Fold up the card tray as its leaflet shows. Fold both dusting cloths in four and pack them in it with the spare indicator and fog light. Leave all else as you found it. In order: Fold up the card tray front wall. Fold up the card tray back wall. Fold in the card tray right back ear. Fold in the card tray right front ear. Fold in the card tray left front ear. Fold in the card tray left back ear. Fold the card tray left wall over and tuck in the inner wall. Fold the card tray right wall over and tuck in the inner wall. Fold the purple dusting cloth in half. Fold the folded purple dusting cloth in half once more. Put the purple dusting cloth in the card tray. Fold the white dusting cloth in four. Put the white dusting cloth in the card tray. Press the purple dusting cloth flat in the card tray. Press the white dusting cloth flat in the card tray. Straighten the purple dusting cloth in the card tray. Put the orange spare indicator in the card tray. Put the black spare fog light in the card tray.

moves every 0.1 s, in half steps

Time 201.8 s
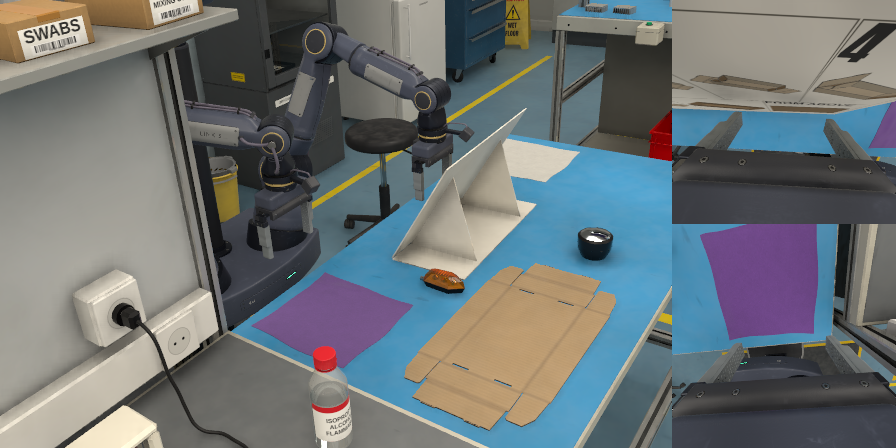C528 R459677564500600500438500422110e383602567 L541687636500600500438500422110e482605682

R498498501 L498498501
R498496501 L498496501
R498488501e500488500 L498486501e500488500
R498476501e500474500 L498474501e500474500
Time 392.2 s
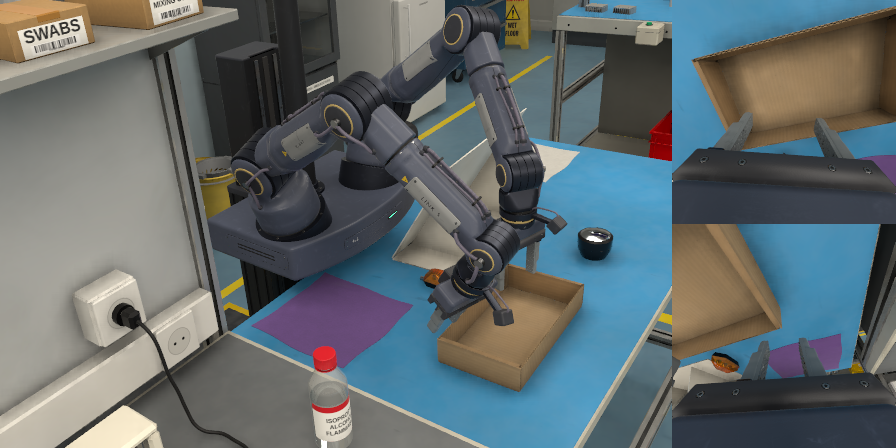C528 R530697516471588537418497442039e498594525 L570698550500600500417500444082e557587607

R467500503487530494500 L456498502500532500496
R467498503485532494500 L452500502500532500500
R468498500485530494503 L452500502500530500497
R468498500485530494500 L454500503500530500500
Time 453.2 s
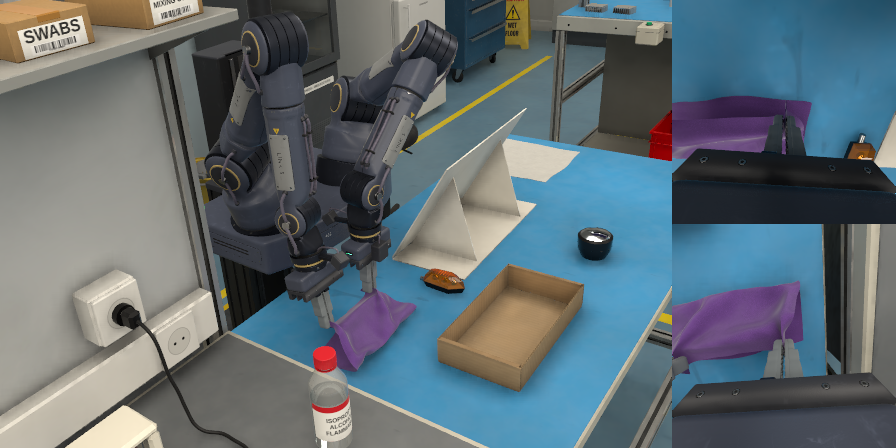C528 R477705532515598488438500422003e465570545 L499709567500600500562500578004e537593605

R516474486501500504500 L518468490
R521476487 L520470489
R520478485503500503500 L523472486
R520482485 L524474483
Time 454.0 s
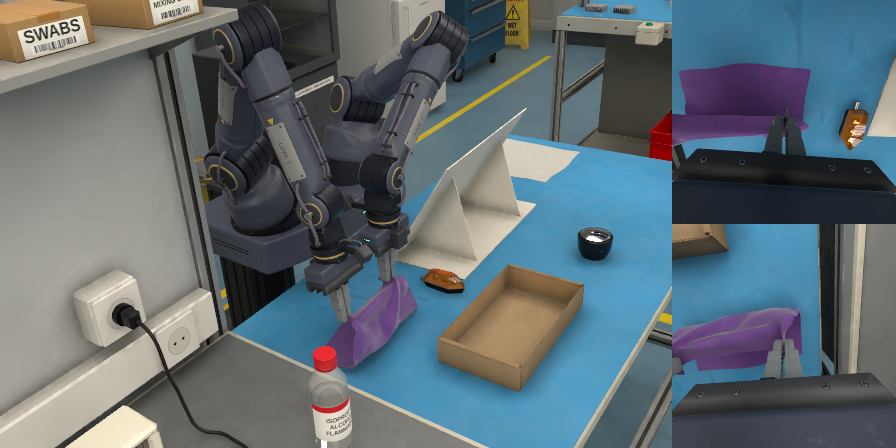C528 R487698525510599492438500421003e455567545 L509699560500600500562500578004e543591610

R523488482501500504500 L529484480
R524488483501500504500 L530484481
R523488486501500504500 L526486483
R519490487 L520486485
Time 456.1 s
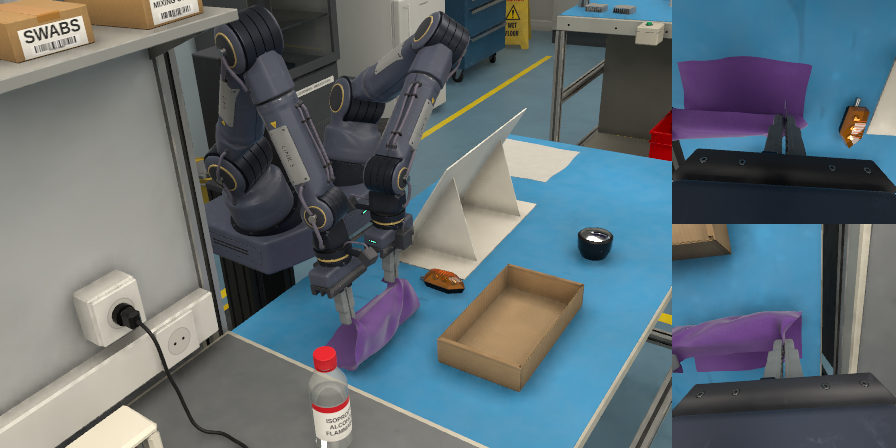C528 R487699525511599492441500420003e457568544 L510699559500600500560500580004e543591610

R482518515497498497500 L481518517
R484520514 L481520517500496500500
R484522514497498497500 L482522517
R484522514497496497500 L484522516500496500500
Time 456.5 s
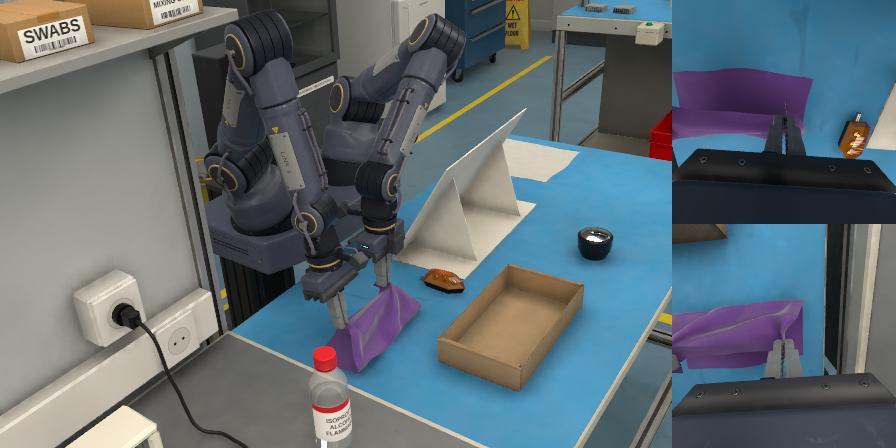C528 R484704528513599491442500419003e461570543 L506704562500600500558500582004e540592608

R484522514 L484524514
R484522514497498499500 L482524517500496500500
R487522513497498497500 L484524516
R487524511 L487524513500498500500
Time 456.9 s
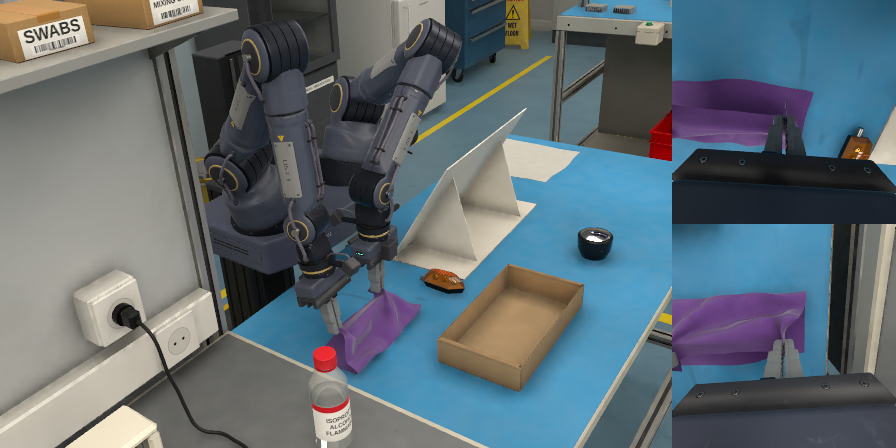C528 R481708530515598490443500418003e467573542 L503708564500600500556500583004e538593605

R487526511497498499500 L487528511
R489526510 L489528510
R491526510499498498500 L491528511
R492526507499498498500e536534488 L491528510
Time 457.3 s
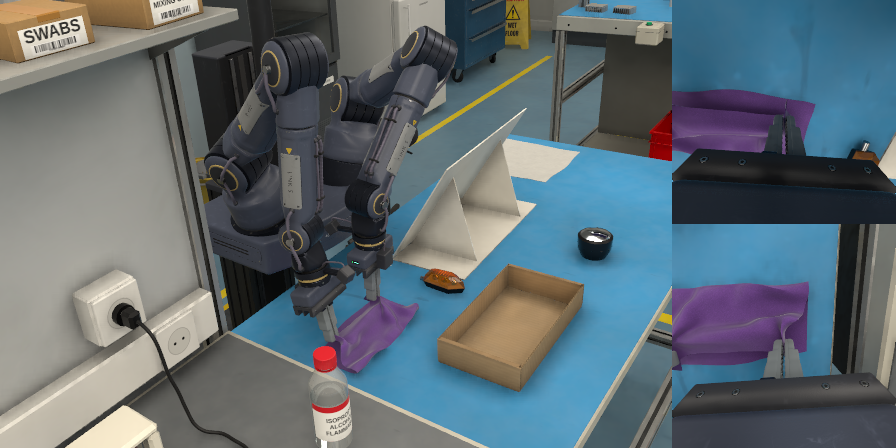C528 R478715532517598489445500417003e475579539 L500715566500600500555500583004e535596602

R494522506e534530495 L492524509
R496518506 L496518506
R497512503 L498512505
R497506503 L499508503
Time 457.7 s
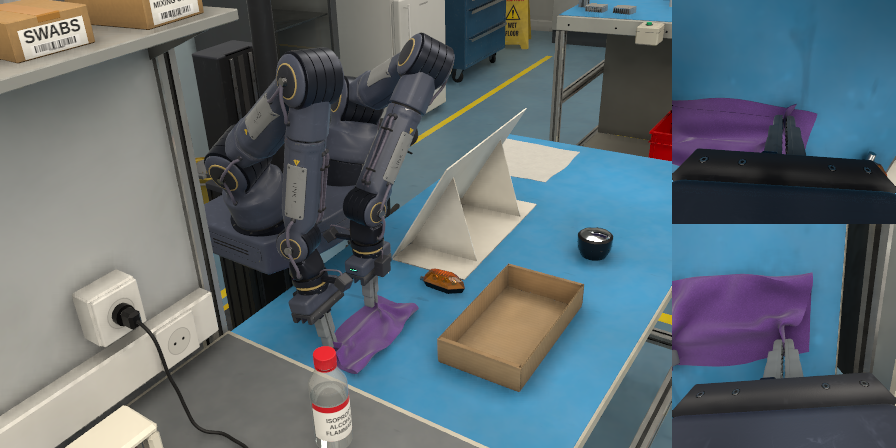C528 R477719533517598489445500416003e480584538 L499719567500600500555500583004e534598599

R499502503
R499500503
hold
hold
R500494500 L501494502
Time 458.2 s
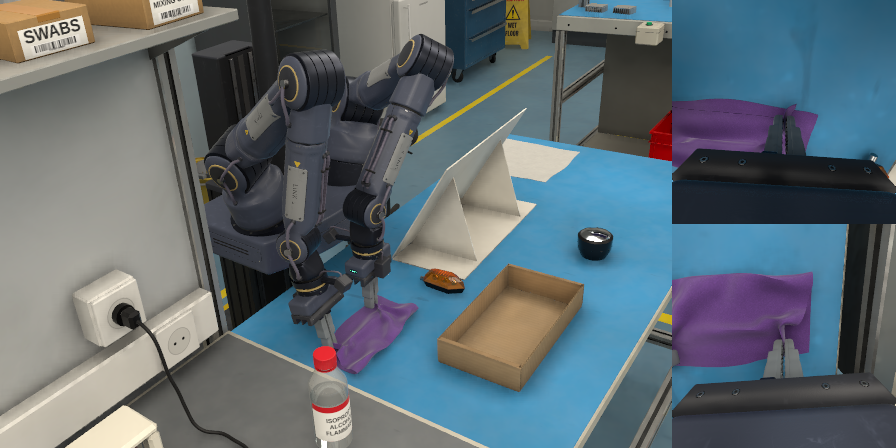C528 R477719533517598489445500416003e481585538 L499720567500600500555500583004e534599599

R502488499 L503488501
R502478499 L504480501
R504468499 L506472500
R508462497 L508464497
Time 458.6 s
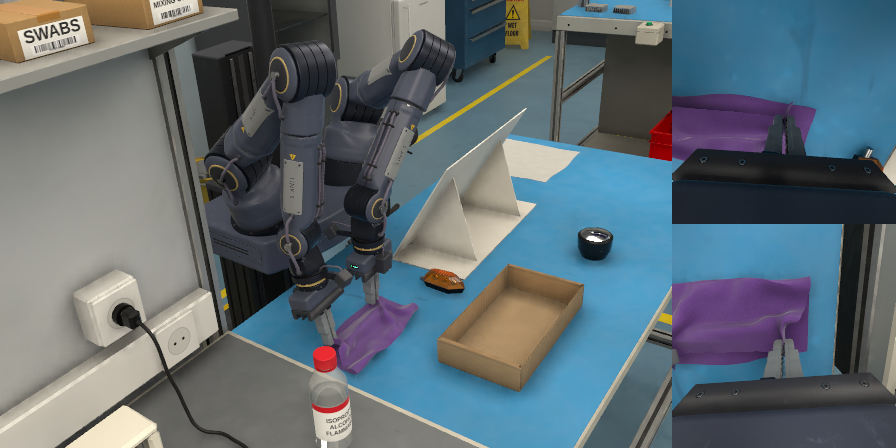C528 R478715532517598489445500416003e476580539 L500716567500600500555500583004e535597601

R511458494 L510458492
R513458489 L516458490
R516458486501500502500 L517460488
R520462485501500504500 L519462487
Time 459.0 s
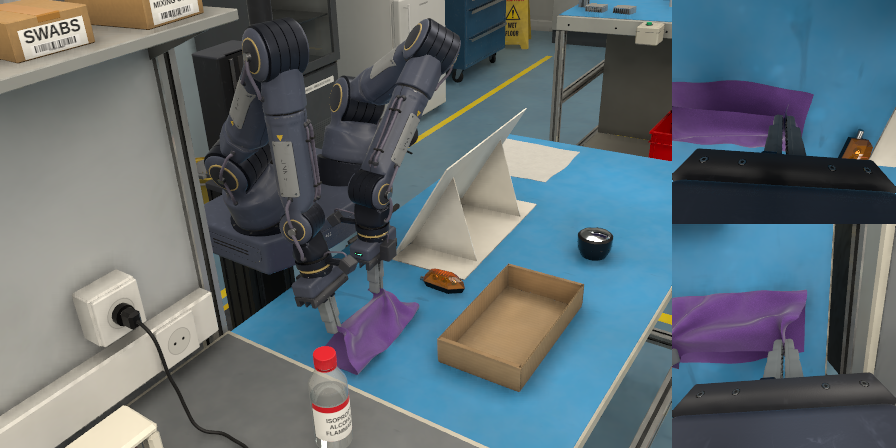C528 R481707530517598489445500416003e465571543 L503708564500600500555500583004e538593606

R521464487501500504500 L521464487
R524466483501500504500 L525466485
R526470483501500504500 L526470483
R529474480501500504500 L527474480
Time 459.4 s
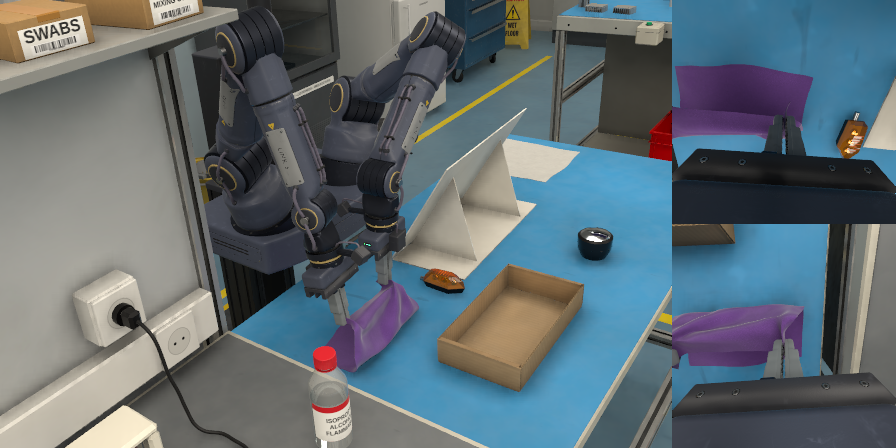C528 R486700526514599491445500416003e456568543 L507701561500600500555500583004e541591609

R531478479503500503500 L531478479499498498500
R533482478504500505500 L533482478
R532486476502500506500 L533484478
R534490476502500506500 L535490480
